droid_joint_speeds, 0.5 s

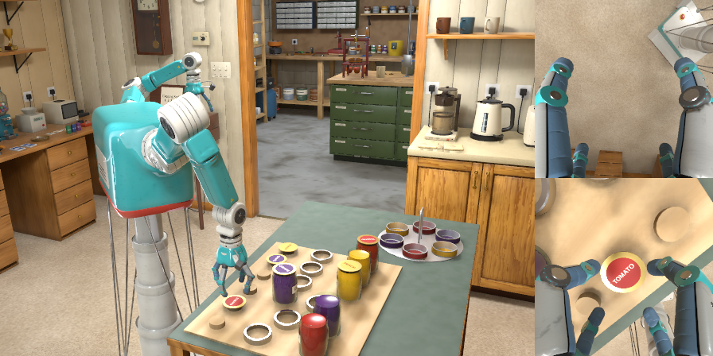R joints 26 127 -93 136 72 -24 -99, 104 -529 917, -1 0 -100, -58 81 0, 69, tips 0 -41 123, 41 0 123, 0 41 123, -41 0 124. L joints 47 92 -16 111 -73 114 -52, 345 440 1204, 0 0 -100, 0 -100 0, 126, tips 0 73 123, 73 0 123, 0 -73 123, -73 0 123. Torso joints 522. Base. Camera -334 -1674 1645, 41 85 -33, 90 -44 -3

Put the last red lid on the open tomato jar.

[0.00, -0.27, -0.12, -0.12, -0.50, 0.02, 0.47, 0.54, 0.000, 0.015, 0.000, -0.012, 0.000, 0.000, 0.000, -0.012, 0.000, 0.012, 0.000, 0.000, -0.01, 0.00, 0.00, 0.00, 0.00, 0.00, 0.00, 0.00, 0.000, 0.000, 0.000, 0.000, 0.000, 0.000, 0.000, 0.000, 0.000, 0.000, 0.000, 0.000, 0.000, 0.000, 0.000, 0.000]
